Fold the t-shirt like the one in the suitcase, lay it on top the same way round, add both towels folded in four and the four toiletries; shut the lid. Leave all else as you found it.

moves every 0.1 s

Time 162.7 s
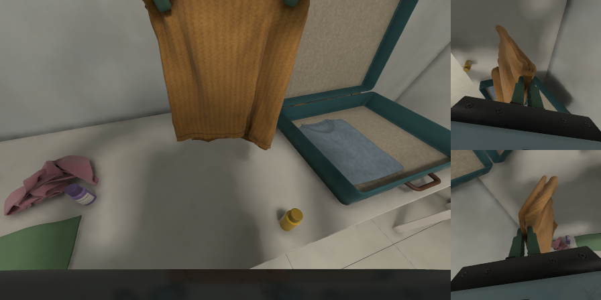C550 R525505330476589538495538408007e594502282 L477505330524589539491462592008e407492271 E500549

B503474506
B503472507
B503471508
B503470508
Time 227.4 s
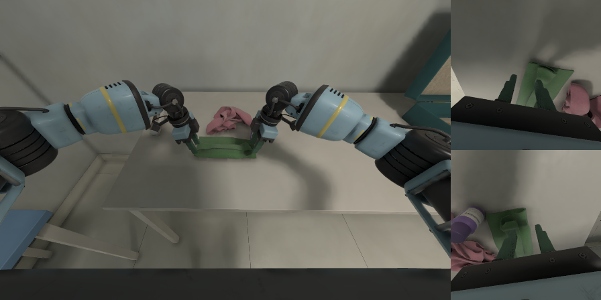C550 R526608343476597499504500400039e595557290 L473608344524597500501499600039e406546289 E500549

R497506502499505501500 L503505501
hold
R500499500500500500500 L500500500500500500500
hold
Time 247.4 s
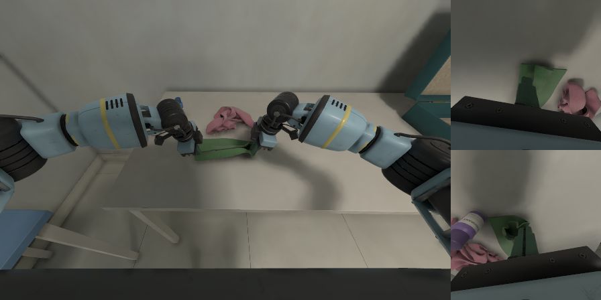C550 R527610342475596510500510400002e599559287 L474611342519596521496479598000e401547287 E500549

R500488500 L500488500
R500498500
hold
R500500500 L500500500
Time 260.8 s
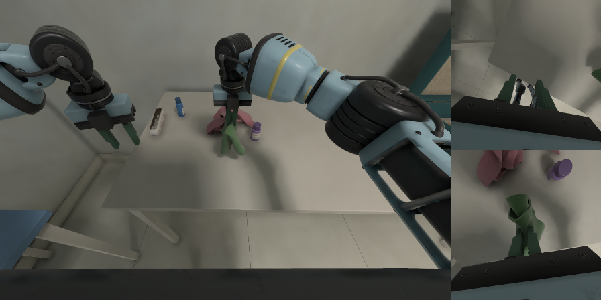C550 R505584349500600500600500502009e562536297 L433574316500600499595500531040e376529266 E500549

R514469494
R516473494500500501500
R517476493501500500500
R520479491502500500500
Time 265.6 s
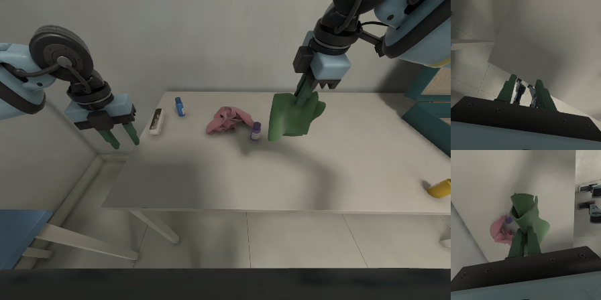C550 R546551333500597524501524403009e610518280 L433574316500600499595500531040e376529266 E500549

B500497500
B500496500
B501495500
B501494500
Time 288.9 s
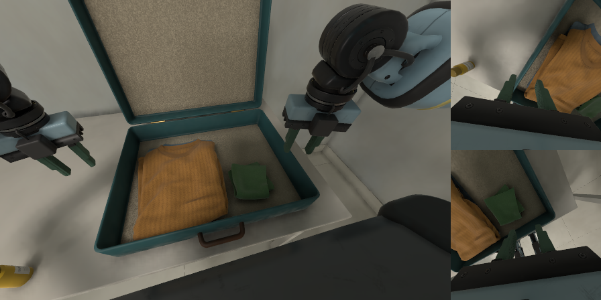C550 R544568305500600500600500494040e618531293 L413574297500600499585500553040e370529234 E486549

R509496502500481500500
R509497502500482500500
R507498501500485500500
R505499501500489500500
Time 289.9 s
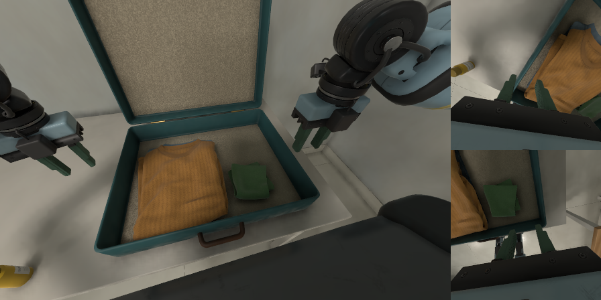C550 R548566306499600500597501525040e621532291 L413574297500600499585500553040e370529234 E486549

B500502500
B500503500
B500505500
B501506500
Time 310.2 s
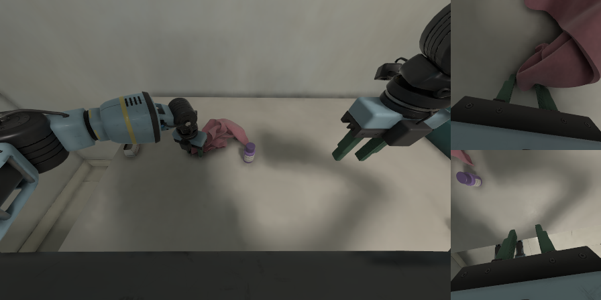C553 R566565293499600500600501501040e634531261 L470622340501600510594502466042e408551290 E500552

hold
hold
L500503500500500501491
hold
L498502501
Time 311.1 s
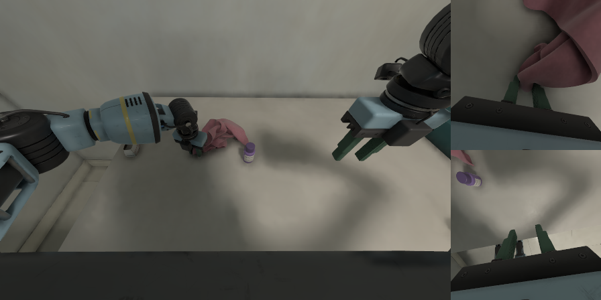C553 R566565293499600500600501501040e634531261 L470622340501599510594502467026e408551290 E500552

hold
L498503501500500501493
hold
hold
L498502501
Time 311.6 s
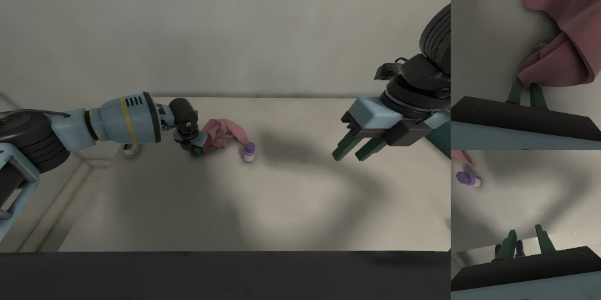C553 R566565293499600500600501501040e634531261 L470622340501600510594502467017e409551290 E500552

L498502501500500501491
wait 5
L498503500
hold
L498502500
hold
hold
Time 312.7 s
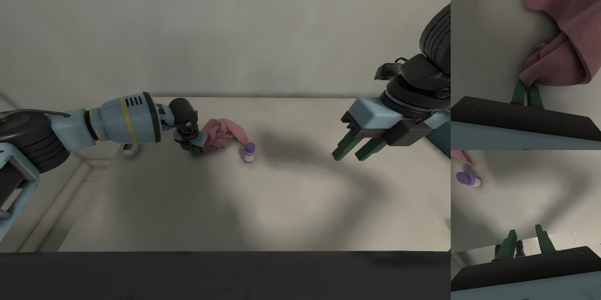C553 R566565293499600500600501501040e634531261 L470622340501600509594503467008e409551290 E500552

L499503500
hold
L498502500500500500495
hold
hold
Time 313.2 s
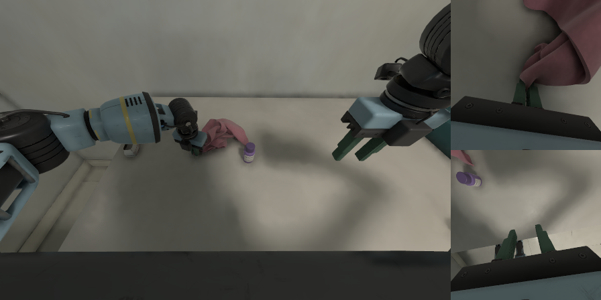C553 R566565293499600500600501501040e634531261 L470622340501600510594502467005e408551290 E500552

L499503500
hold
L499503500500500501500
L499502500
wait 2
L499493502
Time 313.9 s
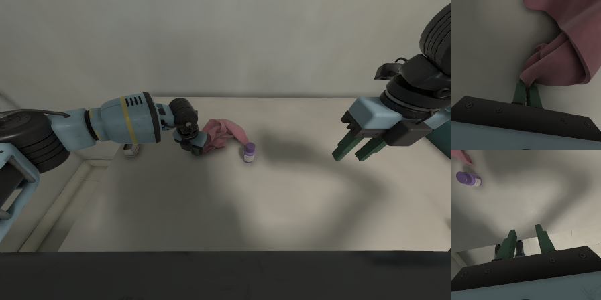C553 R566565293499600500600501501040e634531261 L470622340500600509594503467005e409551290 E500552

L498485503501499500500
L498474505502498500500
L498466505502498500500
L498462506502498500500
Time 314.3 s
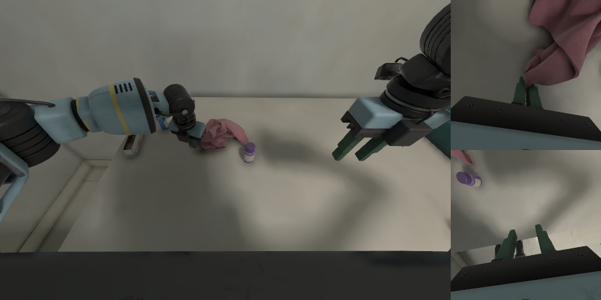C553 R566565293499600500600501501040e634531261 L469610342500599512595504469005e407546290 E500552

L498462505502498500500
L499462504502498500500
L500462504502498500500
L500463504503497500500
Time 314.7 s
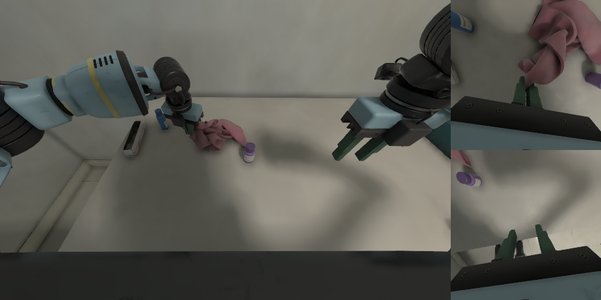C553 R566565293499600500600501501040e634531261 L468593343500599516596504472005e406538289 E500552

L500462503504496500500
L500462503505496499500
L499462503506496499500
L499462503506495499500
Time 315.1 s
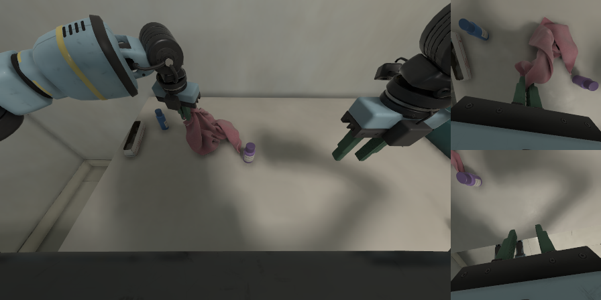C553 R566565293499600500600501501040e634531261 L468577344500597523597505478005e405530288 E500552

L500461503506495499500e499477496
L501462503505496499500
L500462502505496499500
L500462502506496499500
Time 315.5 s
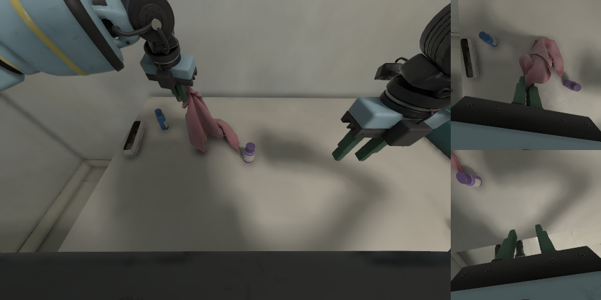C553 R566565293499600500600501501040e634531261 L468560345500595531599505484005e405521287 E500552

L500462502506496499500
L500462501506496499500
L501462499506496499500
L501462497506496498500
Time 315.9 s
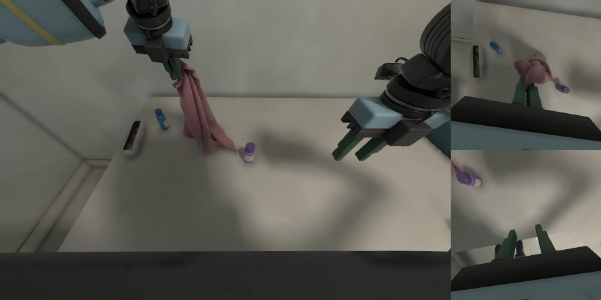C553 R566565293499600500600501501040e634531261 L469546345499592538599505489005e405514285 E500552

L501462496506496498500
L501463494506496498500
L502463492506497499500
L503463491506497499500
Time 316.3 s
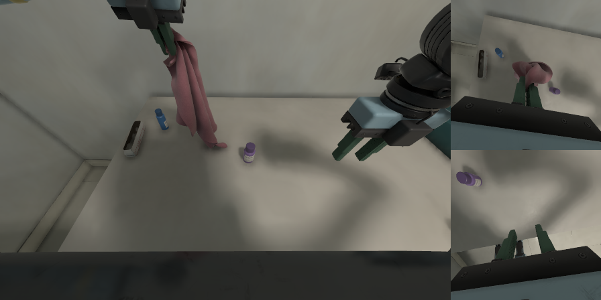C553 R566565293499600500600501501040e634531261 L469528342499588547600503495005e406507282 E500552

L503462489506496498500
L503463488506496498500
L503464488506497498500e503480490
L503471490505498499500
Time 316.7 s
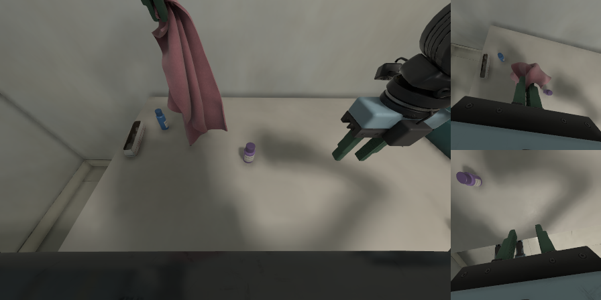C553 R566565293499600500600501501040e634531261 L470514338499584554600501500005e407499278 E500552

L502479493504498499500
L501489496
hold
hold
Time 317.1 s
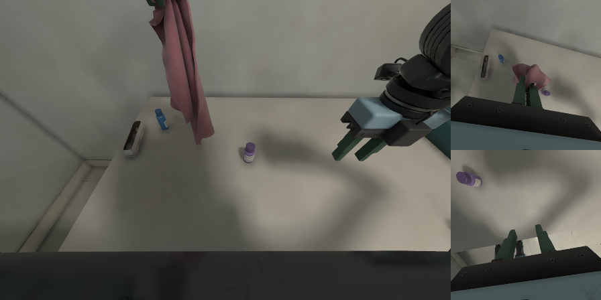C553 R566565293499600500600501501040e634531261 L471508336499582557600500501005e408496277 E500552

hold
E501494
E501473
E500448
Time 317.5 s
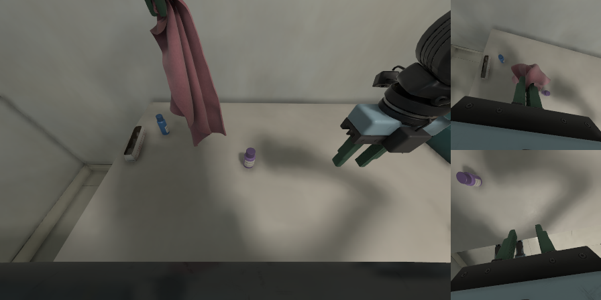C550 R566567292499600500600501501040e634533260 L471510335499583557600500501005e408498276 E500548

E500433
E500440
hold
hold
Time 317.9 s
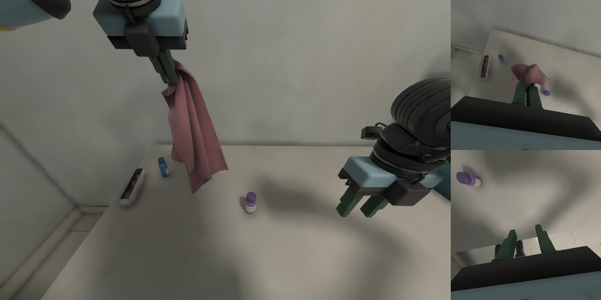C536 R566573290499600500600501500040e634539257 L472516332499583556600500501005e408504274 E500535

hold
hold
hold
hold
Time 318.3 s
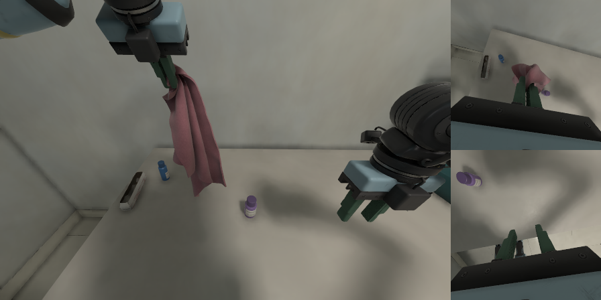C536 R566573290499600500600501500040e634539257 L472516332499583556600500501005e408504274 E500534

hold
hold
hold
hold
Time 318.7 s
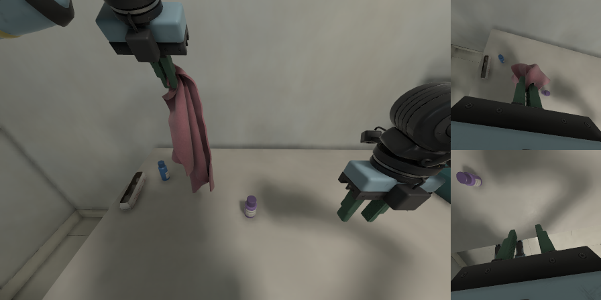C536 R566573290499600500600501500040e634539257 L472516332499583556600500501005e408504274 E500534

hold
hold
hold
hold
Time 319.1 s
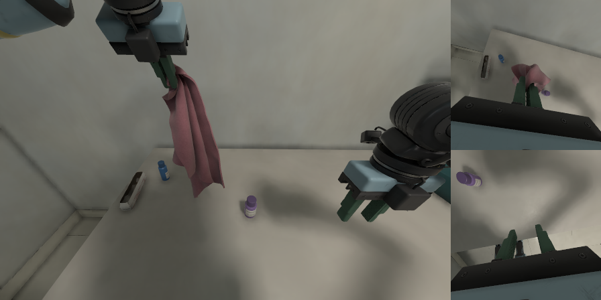C536 R566573290499600500600501500040e634539257 L472516332499583556600500501005e408504274 E500534

hold
hold
hold
hold
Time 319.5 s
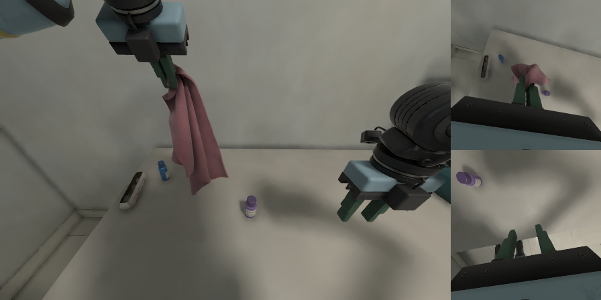C536 R566573290499600500600501500040e634539257 L472516332499583556600500501005e408504274 E500534

hold
hold
hold
hold
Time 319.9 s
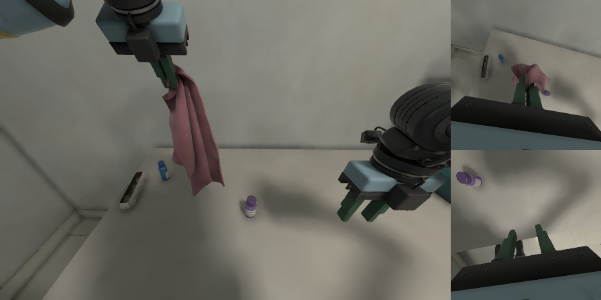C536 R566573290499600500600501500040e634539257 L472516332499583556600500501005e408504274 E500534

hold
hold
hold
hold
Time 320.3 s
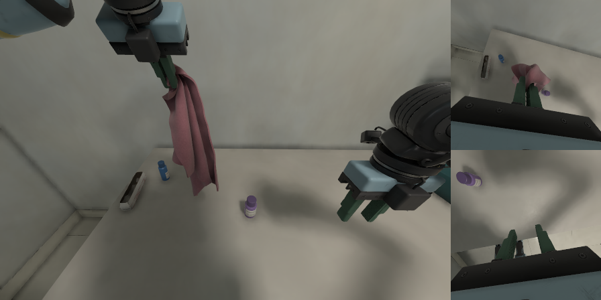C536 R566573290499600500600501500040e634539257 L472516332499583556600500501005e408504274 E500534

hold
hold
hold
hold
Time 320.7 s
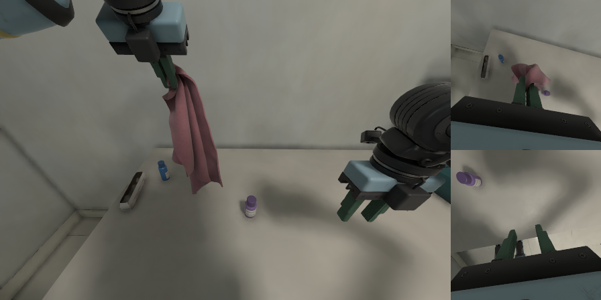C536 R566573290499600500600501500040e634539257 L472516332499583556600500501005e408504274 E500534

hold
hold
hold
hold
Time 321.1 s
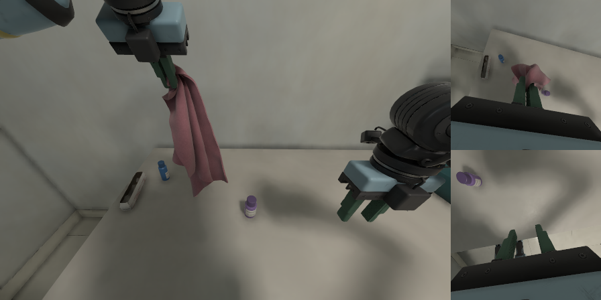C536 R566573290499600500600501500040e634539257 L472516332499583556600500501005e408504274 E500534

hold
L499495500
L498489499502500500500
L498482498503500500500
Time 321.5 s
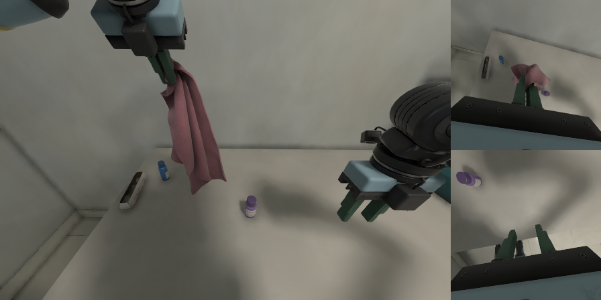C536 R566573290499600500600501500040e634539257 L471514332499582557600501501005e408503273 E500534

L498478497503499499500
L498476497503499499500
L497476497504500500500
L497476497504500500500
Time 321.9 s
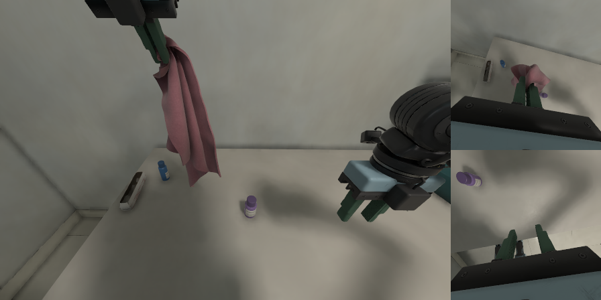C536 R566573290499600500600501500040e634539257 L470504331500579561600500501005e409499271 E500534

L498477498503500500500
L499481498503500500500
L499487498
L499493499
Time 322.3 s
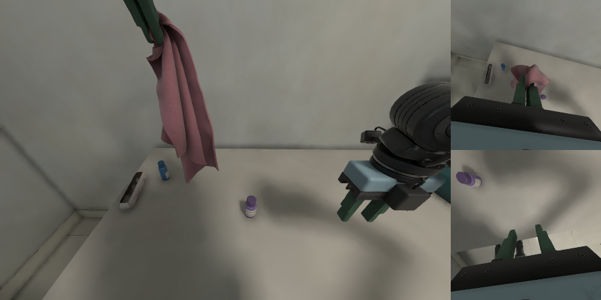C536 R566573290499600500600501500040e634539257 L469496330500577564600500501005e410496269 E500534

hold
hold
hold
B500499500
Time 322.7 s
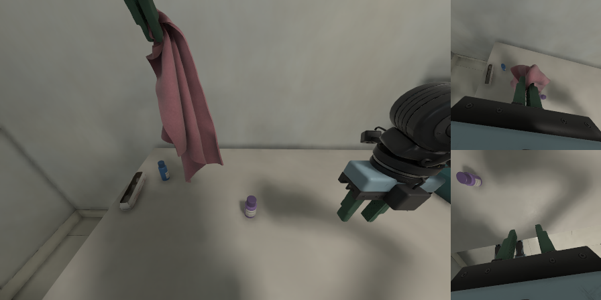C536 R566573290499600500600501500040e634539257 L469496330500577564600500501005e410496269 E500534

B499496500
B499493500
B498490500
L501499500 B497486500
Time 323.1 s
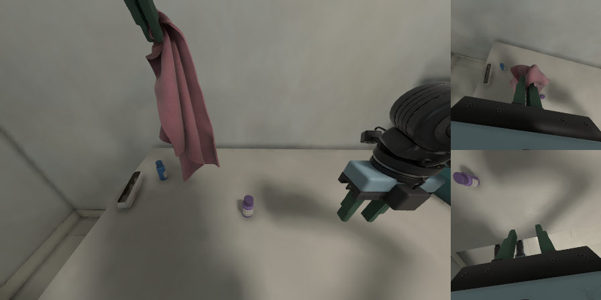C536 R567573290499600500600501500040e634539257 L469496330500577564600500501005e410496269 E500534

B497483500
B497481500
B496479500
B495476500
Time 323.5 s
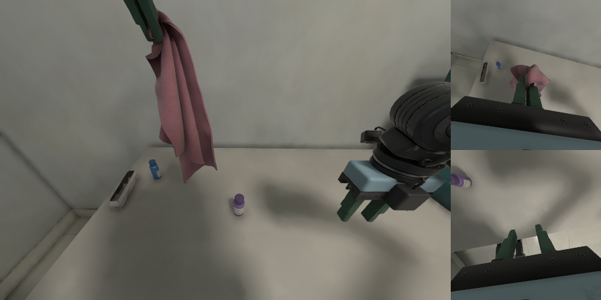C536 R567573290499600500600501500040e633539257 L469496330500577564600500501005e409496269 E500534

B495473500
B495471500
B495469500
B494467500
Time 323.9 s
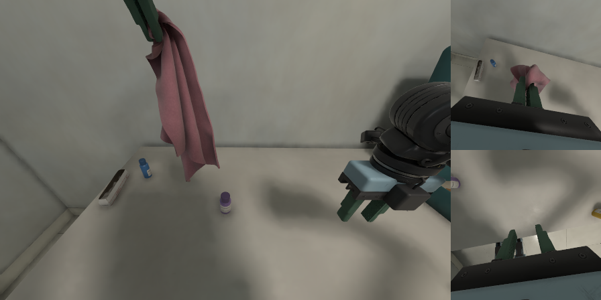C536 R567573290499600500600501500040e632539257 L469496330500577564600500501005e409496269 E500534

B493466500
B493464500
B493463500
B493462500
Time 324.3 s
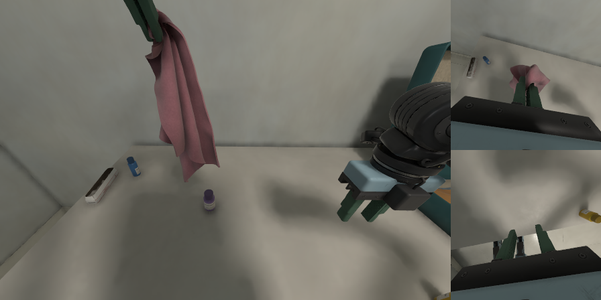C536 R566573290499600500600501500040e632539257 L469496330500577564600500501005e408496269 E500534

B493461500
B493460500
B493460500
B493460500
